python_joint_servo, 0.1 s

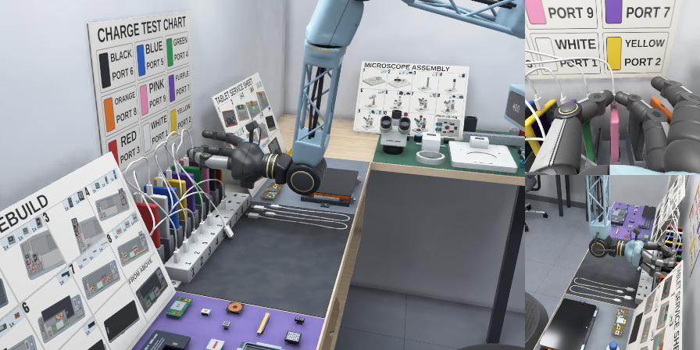R joints -7 69 -13 107 16 -86 104, 889 -108 178, 97 -23 6, -23 -97 -7, 0, tips 0 -10 174, 30 73 178, 0 13 176, -30 73 178. Torso joints 590. Base. Camera 640 1054 574, 7 -93 -36, -100 -8 1
arm.servo_j([-0.126, 1.206, -0.231, 1.871, 0.285, -1.501, 1.824])
arm.gripper.move(0.000)
arm.move_thumb(0.000, -0.010, 0.174)
arm.move_index(0.030, 0.073, 0.178)
arm.move_middle(0.000, 0.013, 0.176)
arm.move_ring(-0.030, 0.073, 0.178)
torso.move(0.590)
base.move(0.000, 0.000, 0.000)

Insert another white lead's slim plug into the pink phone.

arm.servo_j([-0.125, 1.212, -0.231, 1.867, 0.284, -1.502, 1.824])
arm.move_thumb(0.000, 0.007, 0.166)
arm.move_middle(0.000, -0.022, 0.156)
